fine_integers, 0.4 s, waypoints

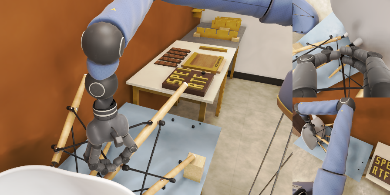R 755 56 378, -3 5 -100, 92 38 -1, 0, tips 0 -13 159, 15 5 158, -15 12 161. Base. Camera 686 528 889, -5 -86 -51, -100 6 0
75455,5645,37805,-17211,-25687,-387,0,0,-1272,15909,1517,462,15752,-1517,1237,16118,0,0,0

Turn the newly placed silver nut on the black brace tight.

75493,5650,37773,-17311,-25675,-465,843,0,-1672,15909,1517,1321,15844,-1517,1537,16118,-1,-7,-4
